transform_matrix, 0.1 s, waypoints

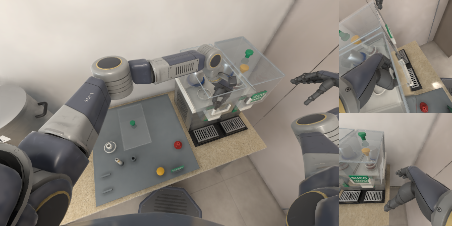R 561 -497 356, -4 50 -87, 100 8 0, 96, tips 15 -12 123, 21 106 124, 4 106 125, -13 107 122, -28 104 102. L 509 -172 300, -27 7 -96, -48 85 20, 12, tips 15 -28 124, 15 -64 126, 7 -46 62, -10 -43 55, -22 -42 51. Base. Head 6 57. Camera 105 4 819, 54 5 -84, 10 -100 0
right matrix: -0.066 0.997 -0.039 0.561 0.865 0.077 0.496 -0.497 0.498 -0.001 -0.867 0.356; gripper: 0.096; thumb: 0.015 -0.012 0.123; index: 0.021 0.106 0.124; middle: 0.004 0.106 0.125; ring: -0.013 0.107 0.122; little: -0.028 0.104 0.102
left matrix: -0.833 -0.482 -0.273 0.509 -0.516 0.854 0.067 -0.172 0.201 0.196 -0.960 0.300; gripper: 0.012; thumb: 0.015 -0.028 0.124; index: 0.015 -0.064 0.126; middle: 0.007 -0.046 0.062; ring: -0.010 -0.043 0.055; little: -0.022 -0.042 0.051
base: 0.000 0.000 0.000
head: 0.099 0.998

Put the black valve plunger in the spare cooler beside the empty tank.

right matrix: -0.066 0.997 -0.039 0.561 0.865 0.077 0.496 -0.497 0.497 -0.001 -0.868 0.356
left matrix: -0.835 -0.485 -0.262 0.507 -0.514 0.856 0.054 -0.171 0.198 0.180 -0.964 0.290; gripper: 0.000; thumb: 0.016 -0.042 0.121; index: 0.017 -0.049 0.121; ring: -0.010 -0.043 0.056; little: -0.021 -0.041 0.051
base: 0.000 -0.001 0.000
head: 0.109 0.995
